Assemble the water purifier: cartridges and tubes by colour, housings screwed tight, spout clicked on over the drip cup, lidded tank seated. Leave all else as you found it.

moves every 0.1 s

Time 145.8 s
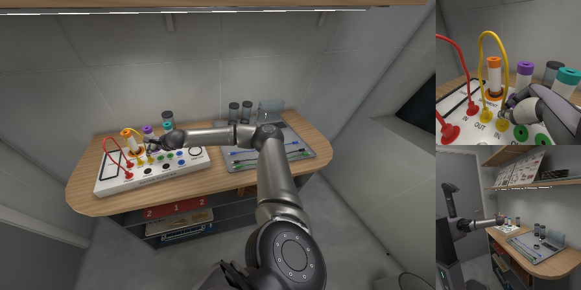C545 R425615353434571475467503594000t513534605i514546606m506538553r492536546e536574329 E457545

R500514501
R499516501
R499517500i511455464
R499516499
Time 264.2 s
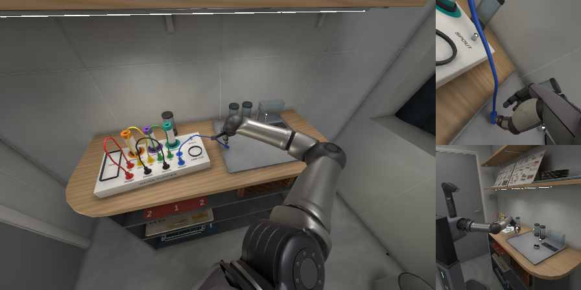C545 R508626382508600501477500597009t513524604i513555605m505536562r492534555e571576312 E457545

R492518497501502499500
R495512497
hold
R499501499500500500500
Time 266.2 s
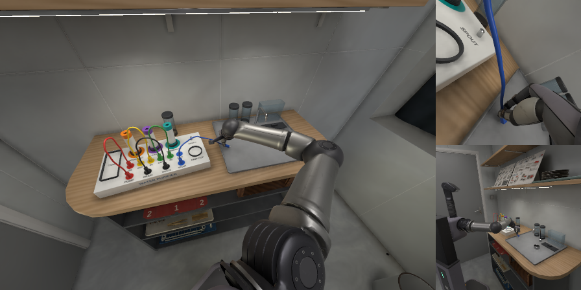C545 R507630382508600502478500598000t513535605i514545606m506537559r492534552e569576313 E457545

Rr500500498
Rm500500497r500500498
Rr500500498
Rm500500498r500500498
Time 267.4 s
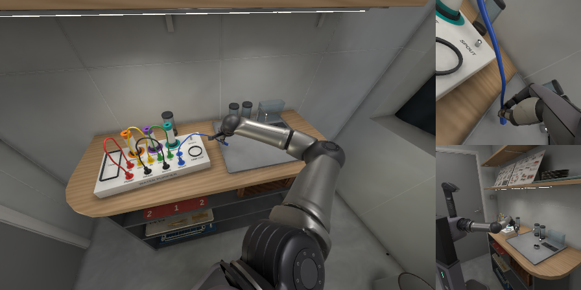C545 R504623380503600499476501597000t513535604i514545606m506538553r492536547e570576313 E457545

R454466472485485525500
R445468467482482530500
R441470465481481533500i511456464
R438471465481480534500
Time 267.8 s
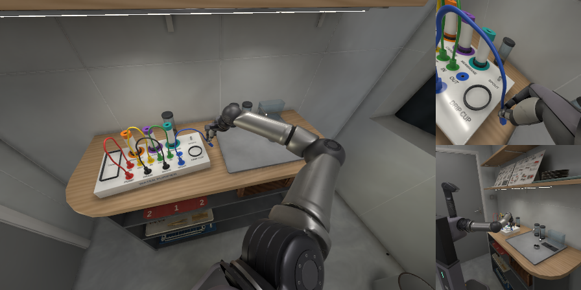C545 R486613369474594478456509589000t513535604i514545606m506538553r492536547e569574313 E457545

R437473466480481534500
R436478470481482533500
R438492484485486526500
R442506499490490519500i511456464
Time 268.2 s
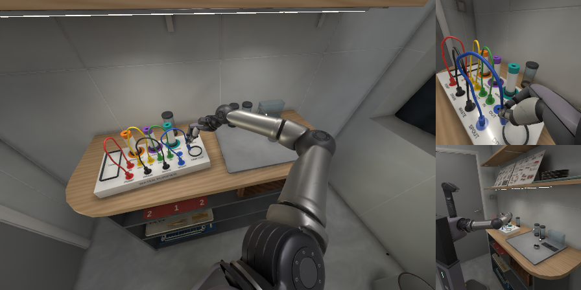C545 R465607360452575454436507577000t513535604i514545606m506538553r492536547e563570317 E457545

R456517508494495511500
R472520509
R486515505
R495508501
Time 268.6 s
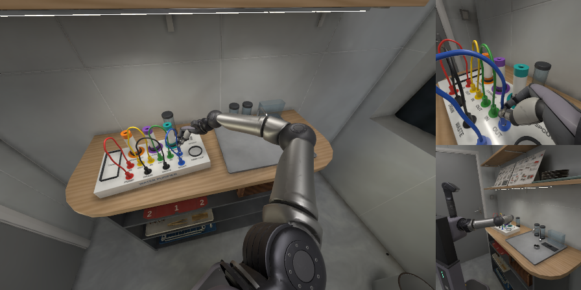C545 R456613363449569449433505574000t513535604i514545606m506538553r492536547e553569323 E457545

Ri511456464
R499501499
hold
hold
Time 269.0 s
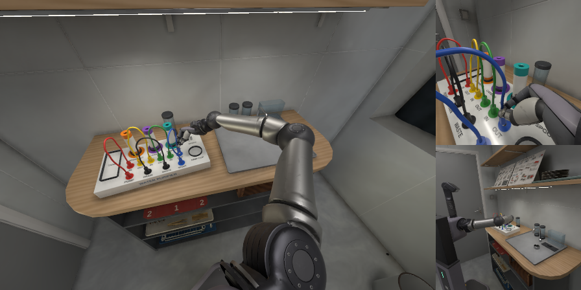C545 R456613363449569449433505574000t513535604i514545606m506538553r492536547e552569323 E457545

hold
Ri511456464
hold
R499500499501500499500
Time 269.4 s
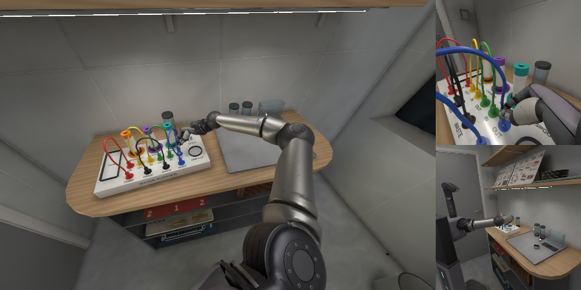C545 R456613363449569449433505574000t513535604i514545606m506538553r492536547e552569323 E457545

R497501500503500497500
R496503500504500497500
R496503500504500497500i511456464
R498503499
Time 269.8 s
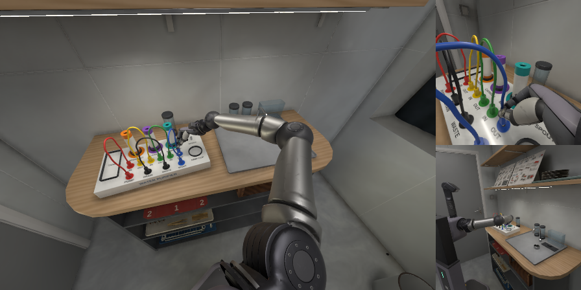C545 R455614363451573452434504575000t513535604i514545606m506538553r492536547e551568323 E457545

R500503499
R500504499
R501505500500500500500
Ri511456464
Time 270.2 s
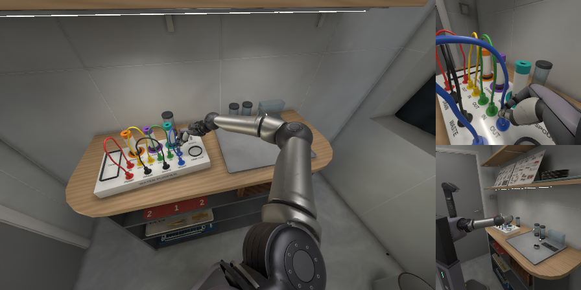C545 R455616363451573452434504575000t513535604i514545606m506538553r492536547e551568324 E457545

hold
hold
hold
R500505500
R500508501i511456464
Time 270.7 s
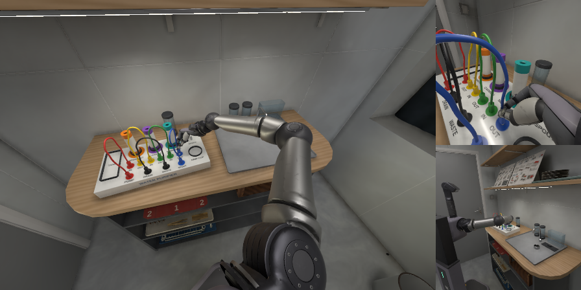C545 R455616364451573452434504575000t513535604i514545606m506538553r492536547e551568324 E457545

R500511501
R500513500
R499515500
R499515500
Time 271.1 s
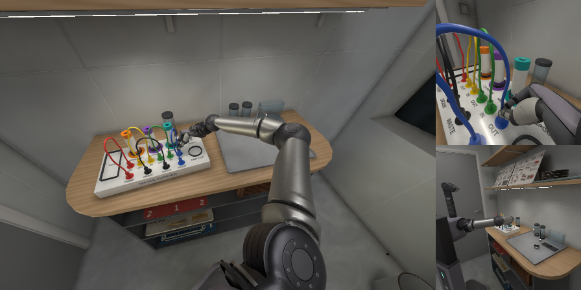C545 R455618365450573453434503575000t513535604i514545606m506538553r492536547e550569324 E457545

R499514499
Ri511457464
hold
hold
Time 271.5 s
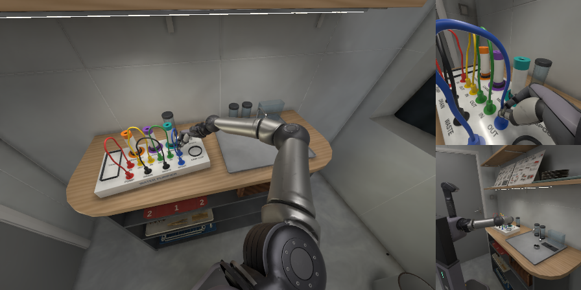C545 R455619365449572453434503575000t514535604i514545606m506538553r492536547e550570325 E457545

R499513497t505537476i509461472
R499514496t504531482i507465479
R499516496t503528485i506469482
R499519497t502526487i505471485
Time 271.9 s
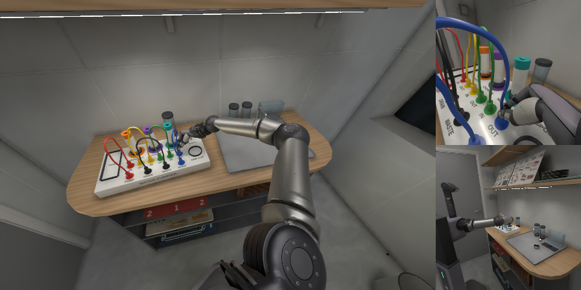C545 R455619365450572453434503575000t514534605i514544606m506538553r492536547e550570325 E457545

R499519498t502524489i505474487
R499521499t501523490i504476488
R499521499t502522490i504477489
R499520499t501522491i503478490
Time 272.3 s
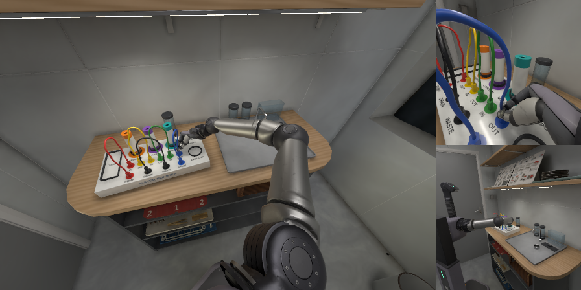C545 R454620365449572453434502575000t514533605i515543606m506538553r492536547e549571326 E457545

R499514498t501521491i503479490
R499506498
R499500498t500520492i502481491
R500496498
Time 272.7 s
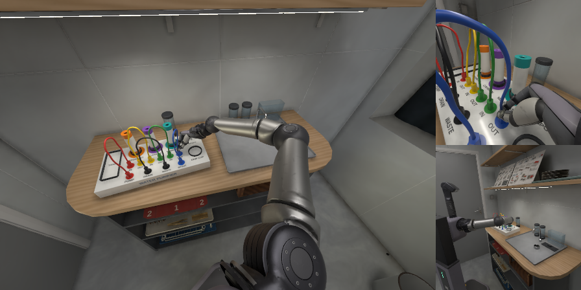C545 R455619365450572453434503575000t514533605i515543606m506538553r492536547e550570325 E457545

R500496497
hold
R500499498
Ri503480491
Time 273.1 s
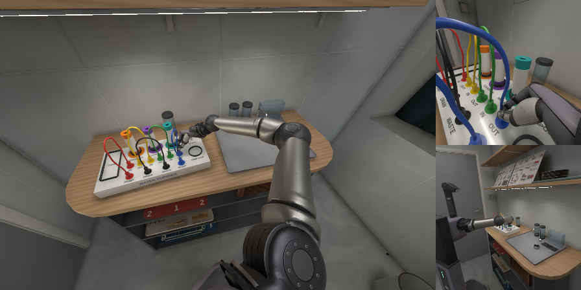C545 R455618364451573452434504575000t514533605i515544606m506538553r492536547e551569324 E457545

hold
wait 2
R500499499
Rt501515494i503485494m500500502r500500501
R500497499t500503498i500498498m500500505r500499504
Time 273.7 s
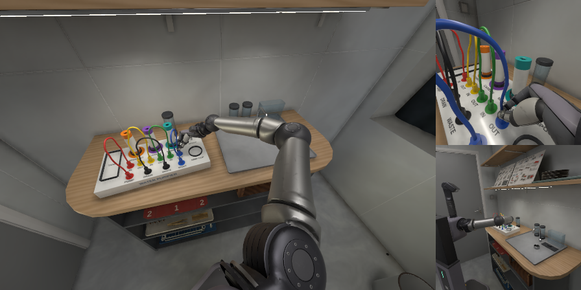C545 R455618364451573452434504575000t513533605i514544606m506538553r492536547e551569324 E457545

R502495500t500493499i499508499m500499509r500497506e502504500
R506489504t500491500i499511500r500498506
R511482509t500490500i499509499r500499505
R521476516t500495500i500505500
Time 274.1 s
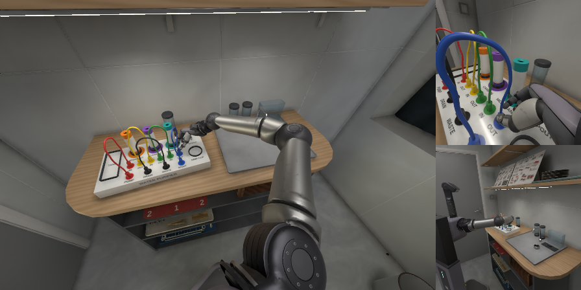C545 R457616365451573452434504575007t513525604i513554605m506537562r492534554e552569323 E457545

R527473519i500501500
R527477509
R521484496
R512492489
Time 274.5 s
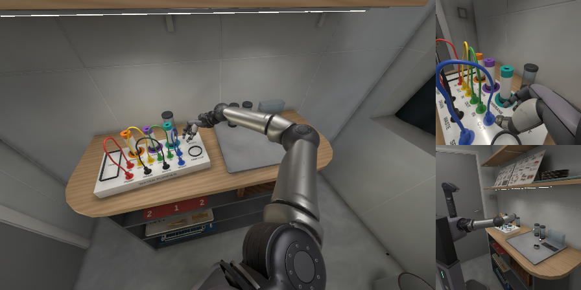C545 R464609369451573452434504575010t513524604i513555605m506537562r492534555e556569321 E457545

hold
hold
R500500498
hold
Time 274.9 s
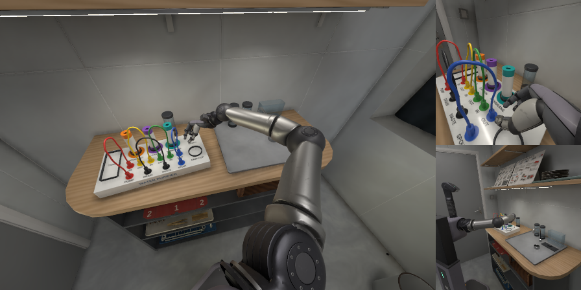C545 R466608367451573452434504575010t513524604i513555605m506537562r492534555e558569320 E457545

hold
B503501498
B513504493
B528508485
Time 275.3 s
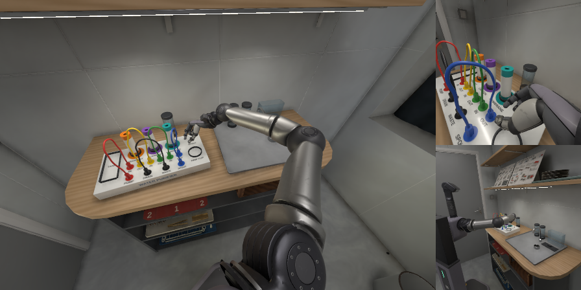C545 R466607367451573452434504575010t513524604i513555605m506537562r492534555e557569321 E457545

B543511477
B553514471
B560516468
B561516467
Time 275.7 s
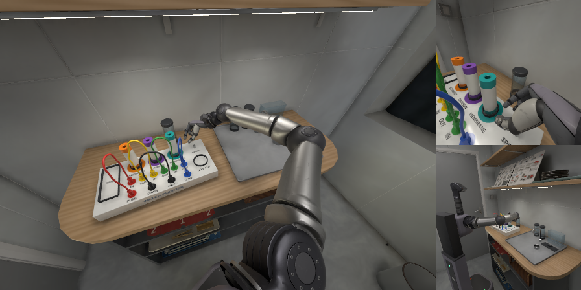C545 R466608367451573452434504575010t513524604i513555605m506537562r492534555e560569319 E457545

B558515468
B551513471
B540511477
B526507485
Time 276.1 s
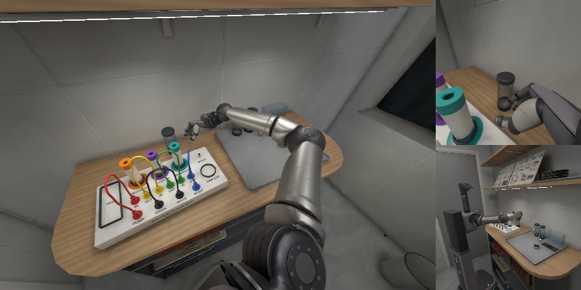C545 R467608367451573452434505575010t513524604i513555605m506537562r492534555e560569319 E457545

B511503494
hold
hold
hold
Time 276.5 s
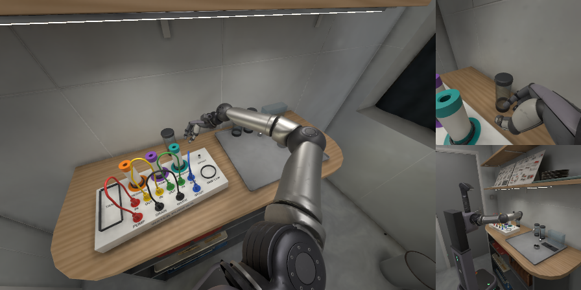C545 R466608367451573452434504575010t513524604i513555605m506537562r492534555e558569320 E457545

hold
hold
hold
hold
hold
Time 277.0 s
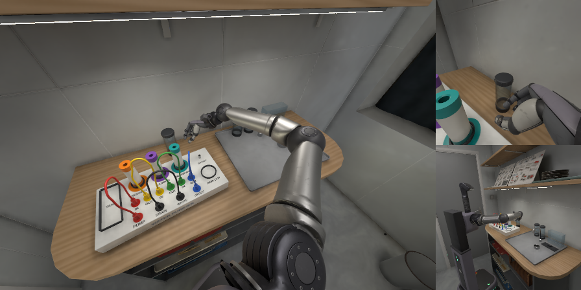C545 R466608367451573452434504575010t513524604i513555605m506537562r492534555e558569320 E457545

Rt500497501i500505501m499500504
Rt500487502i500516502m499503518
Rt500475501i502525501m498521536
Rt500471498i505526498m498541537
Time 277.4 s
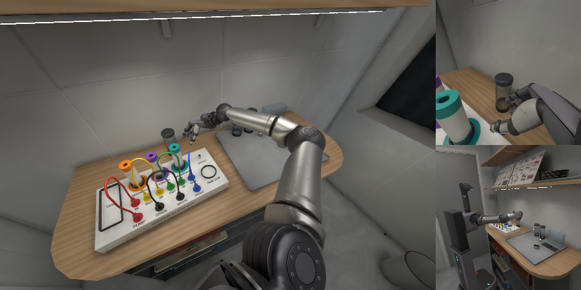C545 R466608367451573452434504575042t512506606i514576607m504546591r492534555e558569320 E457545

Rt500478497i505519497m501548524
Ri505509498m502532507
Rm502517500
hold
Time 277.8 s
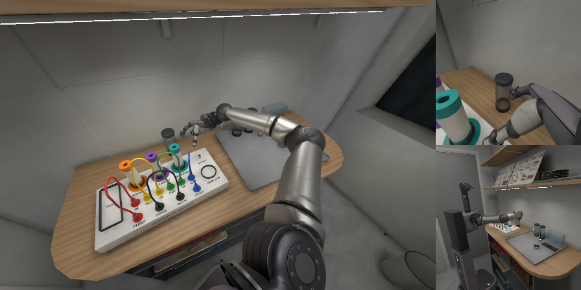C545 R466608367451573452434504575080t512490603i519588605m505588605r492534555e558569320 E457545

hold
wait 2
R495490500504499496500t500507502i500498500m500498500
R489481502510497492500t500517504i500494502m500493501r500500499
R479467505517495485500t500506501i500499500m500498500r500501500
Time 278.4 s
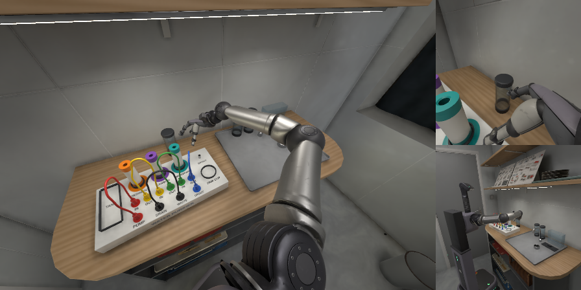C545 R465606367454576454433504574077t512496605i519584606m505587605r492534555e557568321 E457545

R471460507523494480500t500513502i500496501m500494501r500500499
R461461510527493476500t501521500i500492501m500490500r500500497
R454469513530492474500t501524500i500491501m500488500
R449483516529492474500t500489498i501507498m500502499r500500501
